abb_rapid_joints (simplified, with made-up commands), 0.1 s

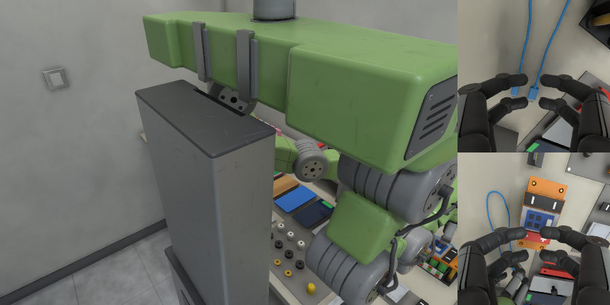R joints 0 -19 76 51 128 137 -66, 492 -196 909, 0 0 -100, -97 -26 0, 15, tips 18 -16 130, 18 15 130, -18 15 130, -18 -15 130. L joints -28 16 41 37 141 116 -161, 533 -45 834, -1 1 -100, -87 -49 0, 14, tips 18 15 130, 18 -15 130, -18 -15 130, -18 15 130. Torso joints 738. Base. Camera -265 -333 1557, 45 71 -54, 83 -56 -5
T_ROB_R: MoveAbsJ [-0.3,-19.0,75.9,50.8,128.4,136.7,-66.3], v10, fine, tool0;
T_ROB_R: g_MoveTo 15.1;
T_ROB_R: Set_thumb [18.4,-15.8,130.2];
T_ROB_R: Set_index [18.4,15.3,130.3];
T_ROB_R: Set_middle [-18.4,15.3,130.3];
T_ROB_R: Set_ring [-18.4,-15.3,130.3];
T_ROB_L: MoveAbsJ [-28.4,15.9,40.8,37.4,141.0,116.1,-160.8], v10, fine, tool0;
T_ROB_L: g_MoveTo 14.4;
T_ROB_L: Set_thumb [18.4,15.1,130.4];
T_ROB_L: Set_index [18.4,-15.2,130.4];
T_ROB_L: Set_middle [-18.4,-15.2,130.4];
T_ROB_L: Set_ring [-18.4,15.2,130.4];
Set_torso [738.3];
Set_base [0.0,0.0,0.0];

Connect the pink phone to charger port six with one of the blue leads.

T_ROB_R: MoveAbsJ [-0.3,-18.9,75.8,50.8,128.4,136.7,-66.3], v10, fine, tool0;
T_ROB_R: g_MoveTo 14.9;
T_ROB_R: Set_thumb [18.4,-16.5,130.3];
T_ROB_R: Set_index [18.4,15.4,130.2];
T_ROB_R: Set_middle [-18.4,15.4,130.2];
T_ROB_R: Set_ring [-18.4,-15.4,130.2];
T_ROB_L: MoveAbsJ [-28.4,15.4,40.9,37.9,141.2,115.6,-160.7], v20, fine, tool0;
T_ROB_L: g_MoveTo 14.3;
T_ROB_L: Set_thumb [18.4,15.5,129.9];
T_ROB_L: Set_index [18.4,-14.9,130.5];
T_ROB_L: Set_middle [-18.4,-14.9,130.5];
T_ROB_L: Set_ring [-18.4,14.9,130.5];
Set_base [0.1,0.0,0.0];
